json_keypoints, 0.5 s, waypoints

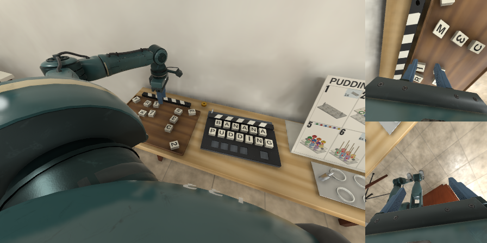R 307 -300 246, 0 1 -100, 0 -100 -1, 110. L 411 522 72, -2 1 -100, -83 -56 1, 42. Base. Head 45 47. Camera 85 56 509, 48 48 -73, 70 -71 0
{"right": {"points": [306.3, -301.1, 366.2, 306.5, -235.2, 246.6, 306.5, -365.2, 245.7]}, "left": {"points": [412.6, 520.7, 192.5, 385.1, 504.4, 72.7, 436.5, 539.5, 72.3]}, "base": [0.0, 0.0, 0.000], "head": [0.782, 0.826]}

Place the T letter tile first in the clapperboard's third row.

{"right": {"points": [306.7, -301.1, 366.0, 306.8, -235.3, 246.5, 306.8, -365.3, 245.6]}, "left": {"points": [401.5, 557.0, 171.5, 374.2, 540.5, 51.7, 425.2, 576.0, 51.3]}, "base": [-0.1, 0.0, 0.000]}
